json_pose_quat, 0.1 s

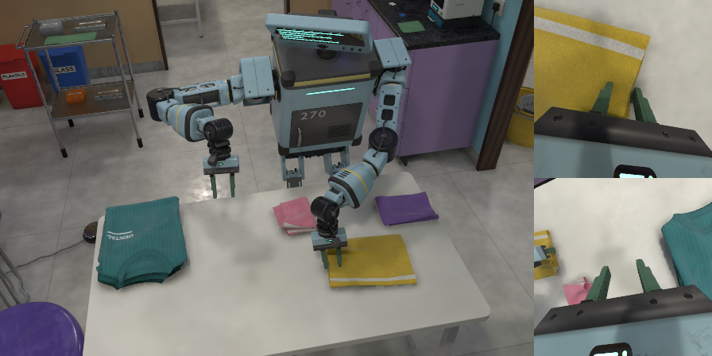R 408 -414 1050, 40 -4 -91, -10 -100 0, 46. L 570 -87 817, 28 8 -96, -11 -99 -12, 36. Base. Camera 1656 -416 2172, -75 9 -65, 15 99 -5
{"right": {"position": [0.408, -0.414, 1.050], "rotation": [0.013, 0.977, -0.048, 0.206], "gripper": 0.046}, "left": {"position": [0.570, -0.087, 0.817], "rotation": [0.050, -0.987, 0.062, -0.141], "gripper": 0.036}, "base": [0.000, 0.000, 0.000]}

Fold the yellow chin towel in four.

{"left": {"position": [0.570, -0.084, 0.815], "rotation": [0.050, -0.987, 0.062, -0.140], "gripper": 0.031}}
